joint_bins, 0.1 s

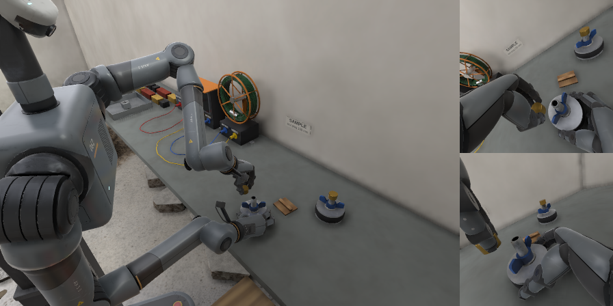R joints -13 2 -32 97 -7 -22 72, 514 12 879, 30 78 -55, 94 -35 1, 89, tips 16 -8 123, 28 96 125, 6 98 125, -14 43 56. L joints 94 40 -114 120 55 -82 147, 495 55 977, -1 1 -100, -80 -61 0, 20, tips 17 -29 123, 25 -65 125, 6 -66 124, -13 -42 57. Torso joints 768. Base. Camera 286 -588 1595, 21 80 -57, 96 -29 -6

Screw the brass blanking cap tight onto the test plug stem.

128 128 128 128 128 128 128 197 128 128 128 128 128 128 128 128 128 128 128 128 128 128 128 127 128 128 128 14 128 128 128 128 128 128 128 128 128 128 128 128 128 128 128 128
